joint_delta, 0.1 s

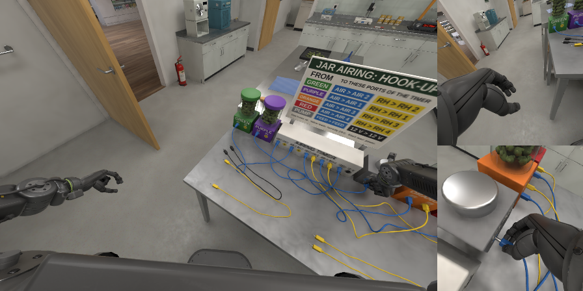R joints 76 70 -118 60 78 -46 134, 456 -641 46, 44 12 -89, -46 -82 -34, 7, tips 12 29 104, 20 49 105, 5 49 105, -8 36 47, -18 35 43. L joints 30 109 -77 122 -32 1 144, 335 401 140, 3 -37 -93, -100 -8 0, 21, tips 12 -22 105, 20 -56 106, 5 -56 105, -8 -34 56, -18 -33 50. Torso joints 838. Base. Head 4 50. Camera 127 6 654, 64 4 -77, 7 -100 0

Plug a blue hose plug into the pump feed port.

R489500499497479541508493t508542471i496476488m499477486r500500500l500500500 L490499510500501498502500t500500500i499499500m500500500r500500499l501500499 B500500500
